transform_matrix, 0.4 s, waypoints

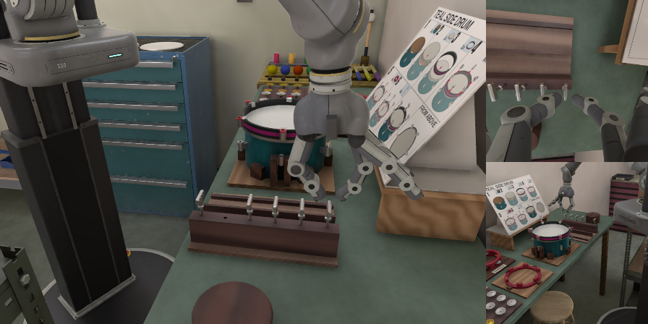R 720 138 140, 9 5 -99, 85 51 10, 16, tips 0 -21 176, 30 124 158, 0 18 178, -30 124 157. Base. Camera 954 -342 468, -59 65 -47, 75 66 -2
matrix: -0.516 0.853 0.085 0.720 0.857 0.513 0.053 0.138 0.002 0.100 -0.995 0.140; gripper: 0.016; thumb: 0.000 -0.021 0.176; index: 0.030 0.124 0.158; middle: 0.000 0.018 0.178; ring: -0.030 0.124 0.157
base: 0.000 0.000 0.000

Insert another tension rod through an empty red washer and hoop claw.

matrix: -0.520 0.850 0.088 0.721 0.854 0.517 0.053 0.139 -0.001 0.102 -0.995 0.110; index: 0.030 0.125 0.158
